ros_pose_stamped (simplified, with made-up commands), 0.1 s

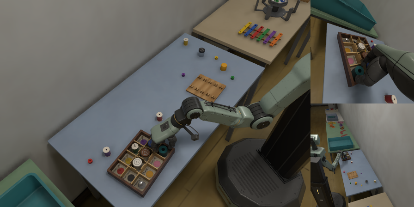R 686 -136 60, 0 0 -100, 97 -26 0, 26, tips 19 24 149, 20 84 150, 8 54 77, -14 52 68. Base. Camera 916 355 1025, -25 -59 -77, -90 43 -4
pose: {position: {x: 0.6863, y: -0.1360, z: 0.0596}, orientation: {x: -0.793, y: -0.610, z: 0.002, w: 0.001}}
gripper: {position: 0.0257}
thumb: {thumb_x: 0.0194, thumb_y: 0.0244, thumb_z: 0.1487}
index: {index_x: 0.0197, index_y: 0.0843, index_z: 0.1503}
middle: {middle_x: 0.0078, middle_y: 0.0539, middle_z: 0.0765}
ring: {ring_x: -0.0135, ring_y: 0.0522, ring_z: 0.0679}
base: {forward: 0.0000, left: 0.0000, turn_left: 0.000}

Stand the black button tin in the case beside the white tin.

pose: {position: {x: 0.6825, y: -0.1395, z: 0.0778}, orientation: {x: -0.793, y: -0.610, z: 0.001, w: 0.000}}
gripper: {position: 0.0381}
thumb: {thumb_x: 0.0194, thumb_y: 0.0171, thumb_z: 0.1487}
index: {index_x: 0.0190, index_y: 0.0948, index_z: 0.1503}
middle: {middle_x: 0.0078, middle_y: 0.0518, middle_z: 0.0859}
ring: {ring_x: -0.0135, ring_y: 0.0509, ring_z: 0.0741}
